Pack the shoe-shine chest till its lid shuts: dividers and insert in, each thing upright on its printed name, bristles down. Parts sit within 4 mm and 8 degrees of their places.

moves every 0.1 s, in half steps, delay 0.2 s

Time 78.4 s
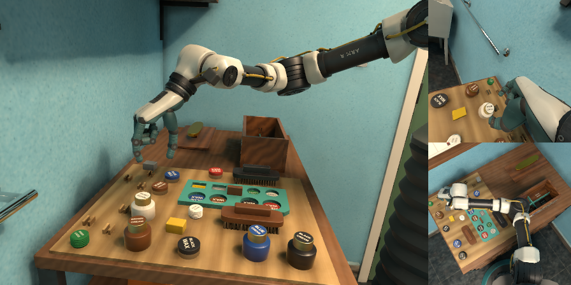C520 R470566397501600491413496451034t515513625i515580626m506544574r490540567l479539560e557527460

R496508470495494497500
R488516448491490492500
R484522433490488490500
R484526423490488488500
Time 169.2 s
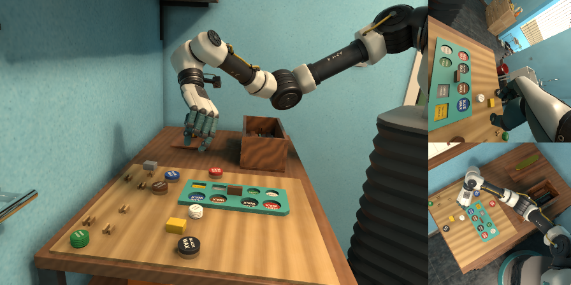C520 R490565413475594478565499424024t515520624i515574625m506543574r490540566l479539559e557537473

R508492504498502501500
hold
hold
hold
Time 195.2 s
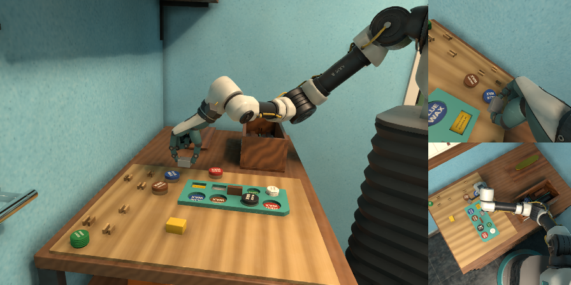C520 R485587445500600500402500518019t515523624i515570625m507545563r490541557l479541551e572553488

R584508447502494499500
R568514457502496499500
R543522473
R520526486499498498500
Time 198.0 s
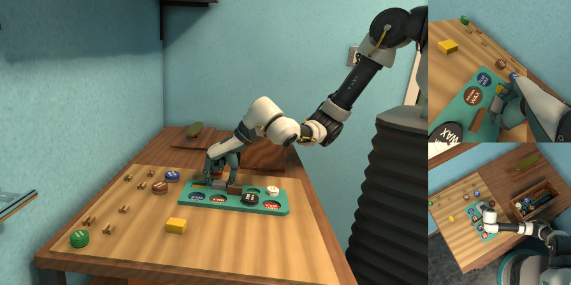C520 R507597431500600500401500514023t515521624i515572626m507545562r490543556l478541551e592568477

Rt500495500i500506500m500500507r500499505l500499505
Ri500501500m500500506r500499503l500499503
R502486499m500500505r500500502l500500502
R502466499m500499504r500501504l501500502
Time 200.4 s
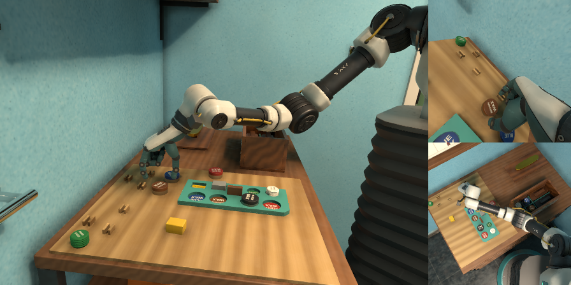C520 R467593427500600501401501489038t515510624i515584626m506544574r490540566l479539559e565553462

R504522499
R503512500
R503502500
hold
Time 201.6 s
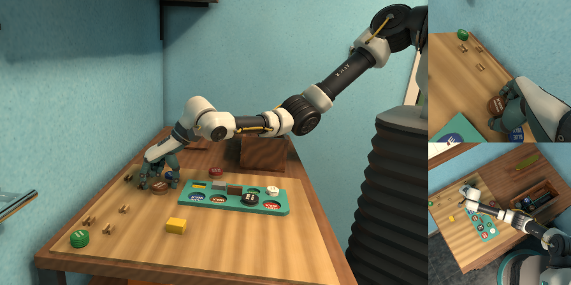C520 R467599427500600501401500489039t515510624i515584626m506544574r490540566l479539559e566554460

hold
Rt500505500
Rt500504500i500495500
Rt500503500
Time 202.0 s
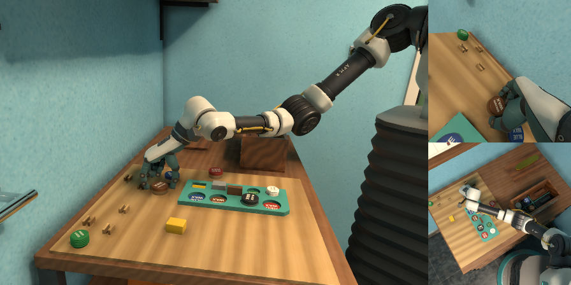C520 R467599427500600501401500489033t515514624i515581626m506544574r490540566l479539559e566554460

Rt500503500i500495500
Rt500504500i500494500
Rt500504500i500494500
Rt500501500i500498500
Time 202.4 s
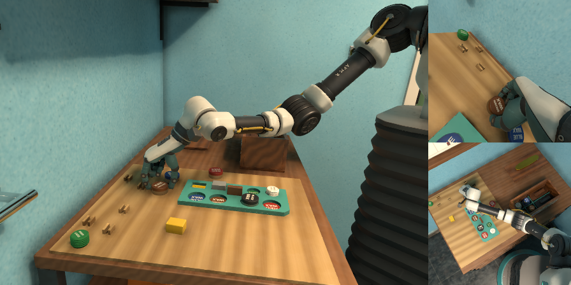C520 R467599427500600501401500489027t515517624i515575626m506544574r490540566l479539559e566554460

Rt500504500i500495499m500500499
Rt500508499i501490498m500500497r500500498l500500498
Rt501512498i502487497r500500497l501500497
R503486500m500500497r500500497
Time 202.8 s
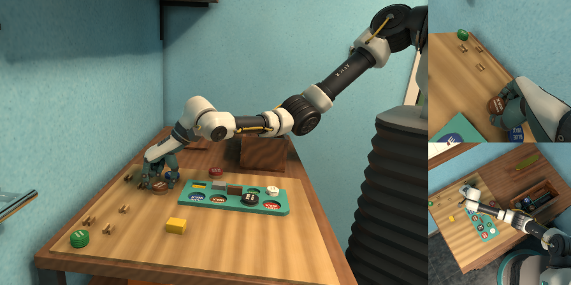C520 R467599427500600501401500489025t515518625i515573626m507544574r490540566l479539559e566554460

R503470500t501513498i501487498m500500497r500500497l501501497
R512454498m500500497r500500497
R526442494m500500497r500500497l500500498
R547448488m500500497r500500497l500500498
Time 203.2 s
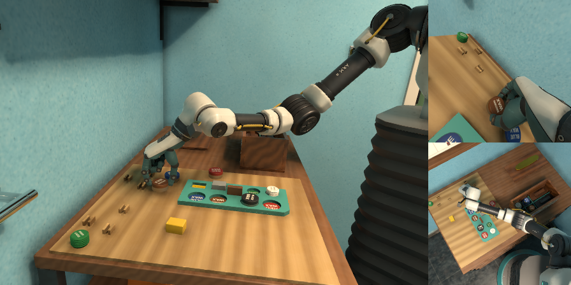C520 R467596427500600501401500489024t515519625i515572626m507544570r490540562l479540555e566554461

R570470482
R586490476499500498500i502488497m500500497r500501497l500501498
R594500473
R594502473
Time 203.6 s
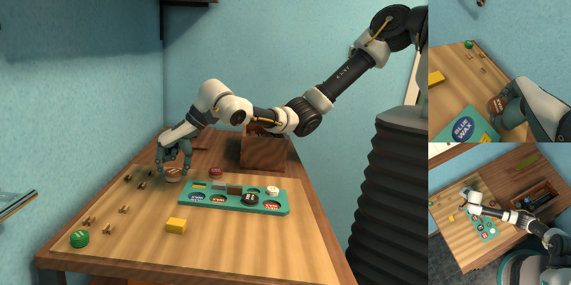C520 R479587424500600501401500490024t515519625i514572626m507544566r490540559l479540553e570557466

R591504472m500501498r499501499l500501499
R582510474
R569516480
R547520488r500502499
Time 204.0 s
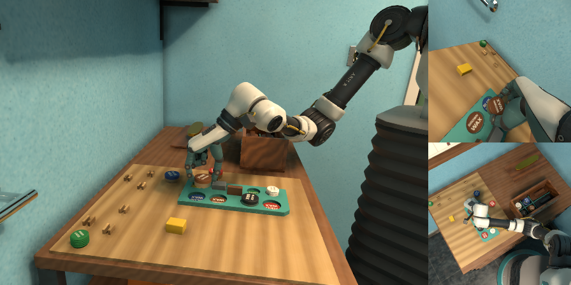C520 R498588418500600500401500490024t515519625i515572625m507545563r490541557l478541551e582565467

R523522494
R509518495
R503508497
hold
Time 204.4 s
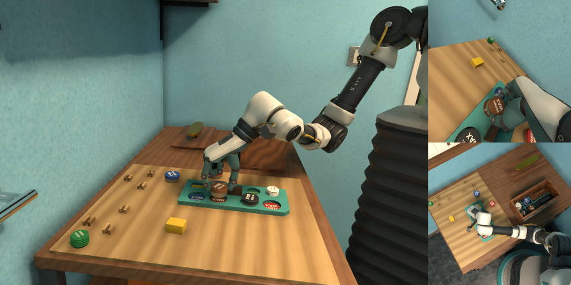C520 R506593416500600500401500489024t515519625i515572625m507545563r490543556l478542551e591569465

hold
hold
hold
R500500500
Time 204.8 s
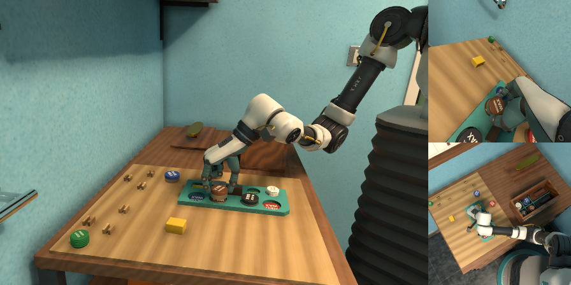C520 R506594415501600500401501489024t515519625i515572625m507545563r490543556l478542551e591569465

R499504498
R499508498
R502508499
R503510500
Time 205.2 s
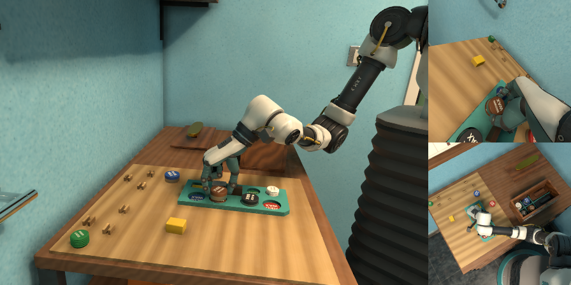C520 R506595415501600500401501489024t515519625i515572625m507545563r490543556l478542551e591569465

R503510500
hold
R502498499
hold
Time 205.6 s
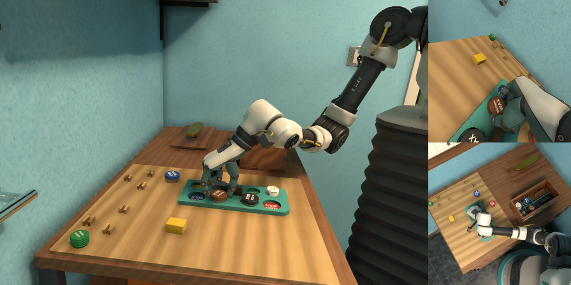C520 R506598415501600500401501489024t515519625i515571625m507545563r490543556l478542551e592570465

hold
hold
R502498499
R502500499
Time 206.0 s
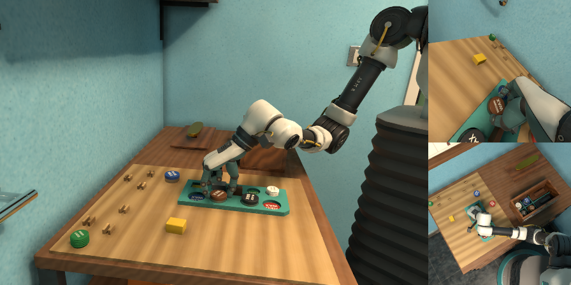C520 R506598415501600500401501489024t515519625i515571625m507545563r490543556l478542551e592570465

hold
hold
Rt501507499i501494499
Rt500499500i500499500
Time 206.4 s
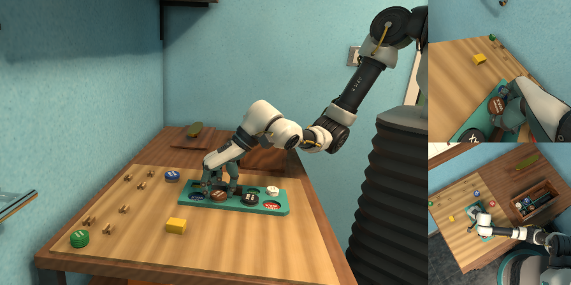C520 R506598415500600500401500489024t515518625i515571625m507545563r490543556l478542551e592570465

Rt500498500i500502500
Rt500496500i500505500
Rt500496500i500508500m500499503r500499502l500499501
Ri500508500m500499507r500497503l500499503
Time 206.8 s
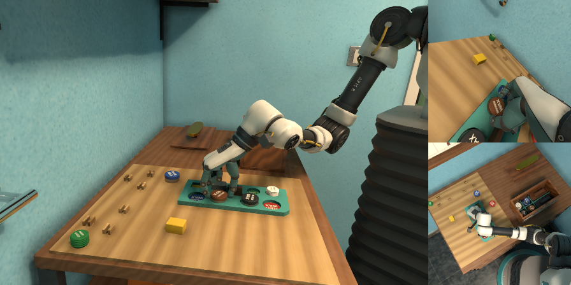C520 R506598415500600500401500489028t515516625i515572625m507545563r490543556l478542551e592570465

Rt500499499i500507500m500498507r500498506l500499503
Ri500505500m500500506r500499504l501498506
R502488499t500501500i500501500m500500504l500500503
R502470499t500502500i500498500m500500503r500500502l500500503
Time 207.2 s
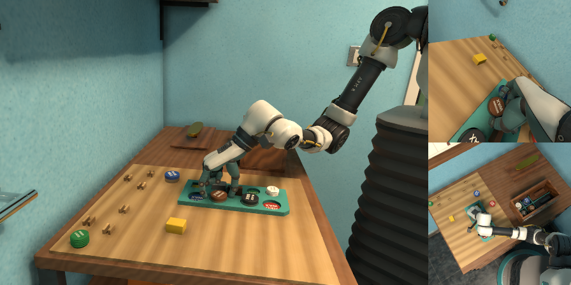C520 R506598415501600500401501489034t515512624i515580625m507543570r490540561l478540554e592570465

R496456493501492502500r500500502
R490454485500482500500m500500501r500500502
R484462477500474500500r500500502l501500501
R480476472500468500500r500500502
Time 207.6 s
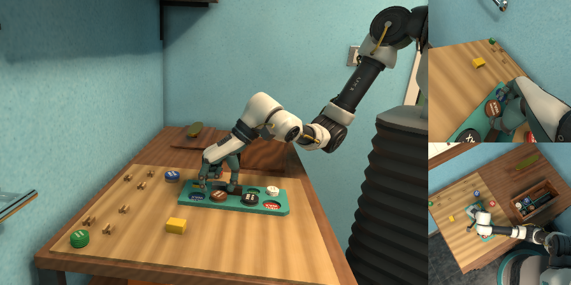C520 R505592414500600500401500485032t515514624i515579625m507543573r490540563l478540558e590569465

R480486470500464500500r500500502
R480490470500464500500l500499501
R480490470498466501500
R480490470498466501500
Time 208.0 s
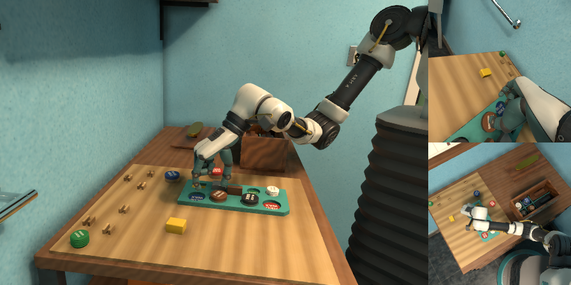C520 R501588409501600501408501462032t515514624i515579625m507543574r490540566l479540559e584566464

R480488470500464500500
R479488471500464500500
R480488470498464501500
R480488470498466501500
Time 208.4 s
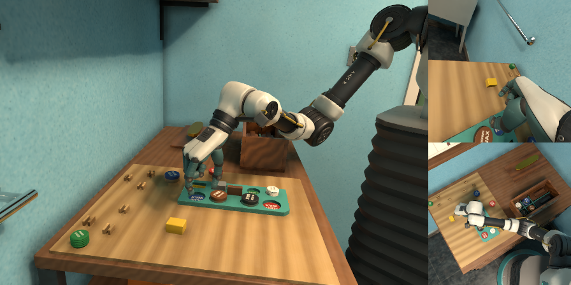C520 R496586402501600501421501439032t515514624i515579625m507543574r490540566l478539560e577563461

R480488470498466501500
R482490471500466500500
R480490472500464500500
R480488470500464500500
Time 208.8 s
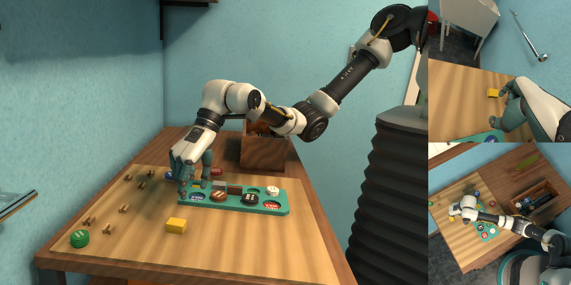C520 R491585395500600501440501420032t515514624i515579625m507543574r490540566l478539560e570558456

R480488470498466501500
R482488471498466501500
R484496474500468500500
R487506477500472500500
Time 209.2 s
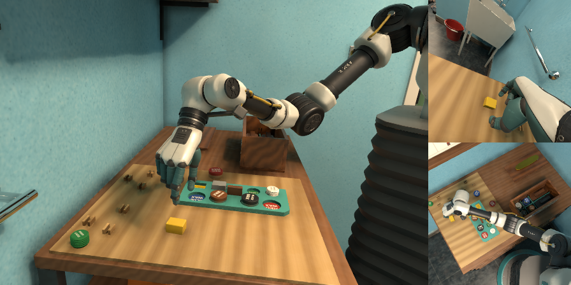C520 R486584389501600501463501407032t515514624i515579625m507543574r490540566l478539560e563551448

R492518484498480501500
R498522491
R502518499500498500500
hold
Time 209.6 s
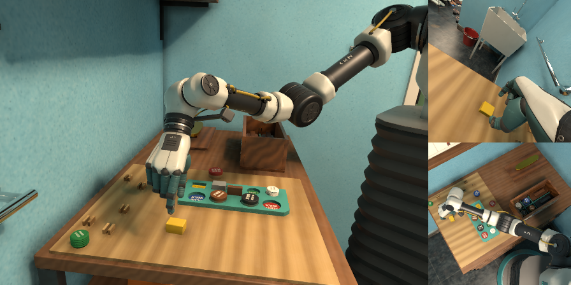C520 R483587385501600500481501402032t515514624i515579625m507543574r490540566l478539560e558542440

R503498500
hold
hold
hold
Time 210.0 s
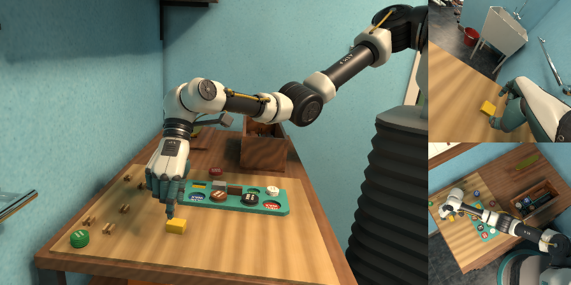C520 R483589385501600500481501402032t515514624i515579625m507543574r490540566l478539560e558542439

hold
R504494502
hold
R504496502
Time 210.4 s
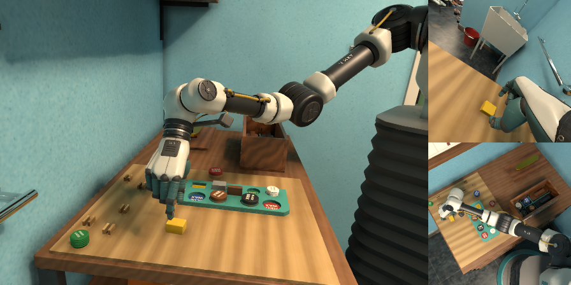C520 R483589385501600500481501402032t515514624i515579625m507543574r490540566l478539560e558542439

hold
hold
R503508500t500503500i500496500
R504522499500502503500t500504500
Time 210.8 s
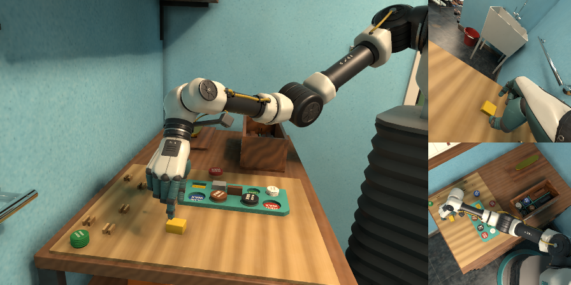C520 R483589385501600500481501402032t515514624i515579625m507543574r490540566l478539560e558542439

R506532501t500503500
R506534501t500504500i500497500
R503528500t500499500i500500501
R503520500t500499500i500501500
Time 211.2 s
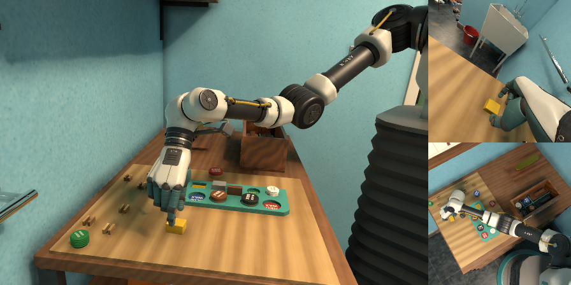C520 R483595385500600500480500402026t515518624i515575625m507543574r490540566l478539560e559543439

Rt500499500
R503500500
R503496500
hold
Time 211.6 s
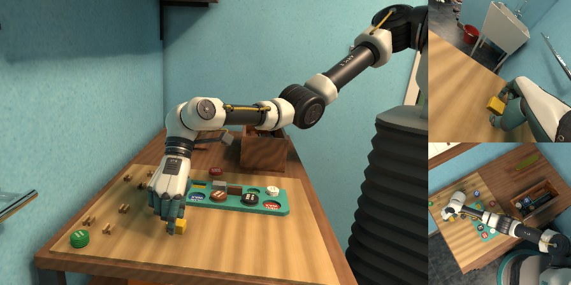C520 R483599385500600500480500402027t515518624i515576625m507543574r490540566l478539560e559543438

hold
hold
Rt500505500i500495500
hold
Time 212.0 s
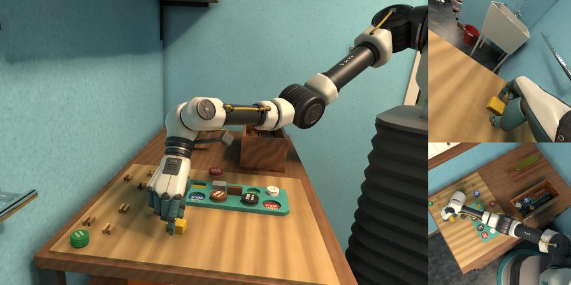C520 R483599385500600500480500402027t515518624i515576625m507543574r490540566l478539560e559543438

hold
Rt500503500i500496500
Rt500503500i500496500
Rt500503500i500496500
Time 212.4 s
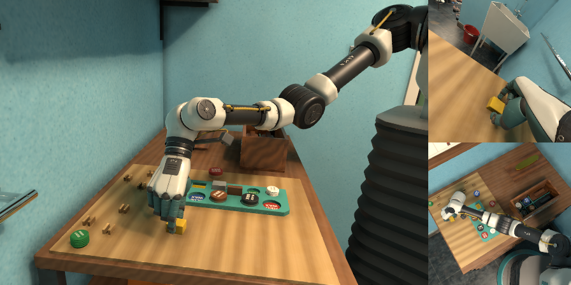C520 R483599385500600500480500402020t515522624i515571625m507543574r490540566l478539560e559543438

Rt500503500i500496500
Rt500504500i500496500
Ri500495500
Rt500501500i500498500
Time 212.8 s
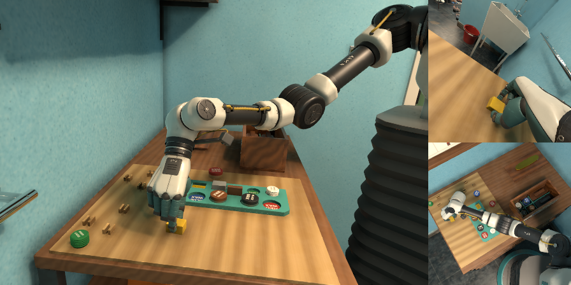C520 R483599385500600500480500402015t515525624i515567625m507543574r490540566l478539560e559543438

Rt500505499i501494498m500500499r500500499l500500499
Rt501510498i502490497m500500497r500500497l501500497
R503486500t501511497i502489497
R503468500t501512497i501489497m500500497r500500497l501501497
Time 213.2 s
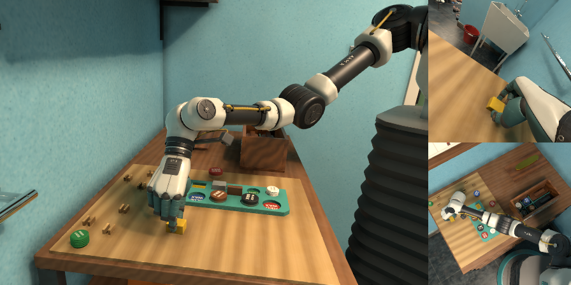C520 R483599385500600500480500402013t515526624i515565625m507543573r490540565l478539559e559543438

R508460519m500500497r500500497l501501497
R515462550500498500500m500500497r500500497
R521472576500496500500m500500497r500500497l500500498
R522480590500496500500
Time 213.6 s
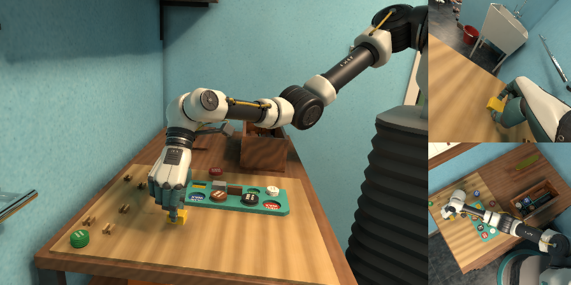C520 R484593388500600500480500402012t515527624i515565625m507543569r490540561l479540555e559545441

R524490596500496500500m500500497r500501497l500500498
R524492599499496498500
R524492599500496497500m500500497l500501498
R524492596
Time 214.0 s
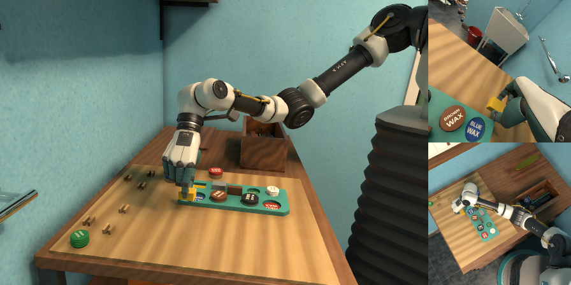C520 R488590407499600501483500401012t515527624i515565625m507544566r490541558l479540553e561550462

R523496585500496500500m500501498r499501499l500501499
R518502573
R513512551499498498500
R509520526t500511497r500502499l500501500
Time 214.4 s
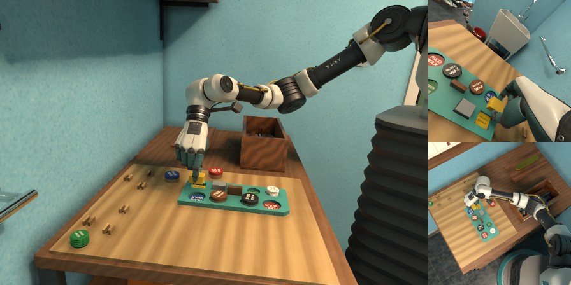C520 R493590427499600501486501401012t515527624i515565625m507544563r490541557l478541551e563544487

R505518509
R501508502
hold
hold
